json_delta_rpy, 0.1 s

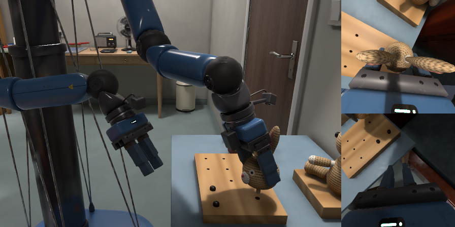R 442 -104 852, 64 0 -77, 0 -100 0, 26. L 663 -9 867, 39 13 -91, 74 -63 23, 72. Base. Camera 794 -542 1188, -53 78 -34, 83 56 0

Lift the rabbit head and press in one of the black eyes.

{"right": {"position": {"x": 1.0, "y": 0.3, "z": -0.4}}, "left": {"position": {"x": -0.3, "y": 1.1, "z": 0.4}, "rotation": {"roll": -5.9, "pitch": 0.0, "yaw": 5.4}, "grip": 0.66}}
